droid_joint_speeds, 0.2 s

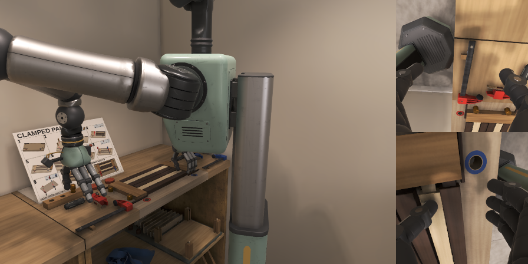R joints 64 95 -98 133 -68 -13 -32, 211 -400 902, -16 7 -99, -90 40 17, 62, tips 0 -41 144, 23 39 147, 0 39 147, -23 39 146. L joints 108 35 -113 127 -71 4 -25, 406 150 1023, 0 1 -100, 91 -41 0, 99, tips 0 59 145, 23 -102 129, 0 -58 146, -23 -102 129. Torso joints 828. Base. Camera -119 852 1413, 20 -95 -24, -98 -21 1

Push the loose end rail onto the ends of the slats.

[0.01, -0.01, 0.02, -0.02, -0.02, 0.02, -0.01, 0.50, 0.000, 0.000, 0.000, 0.000, 0.000, 0.000, 0.000, 0.000, 0.000, 0.000, 0.000, 0.000, 0.00, 0.00, 0.00, 0.00, 0.00, 0.00, 0.00, 0.21, 0.000, 0.000, 0.000, 0.000, 0.000, 0.000, 0.000, 0.000, 0.000, 0.000, 0.000, 0.000, 0.000, 0.000, 0.000, 0.00]
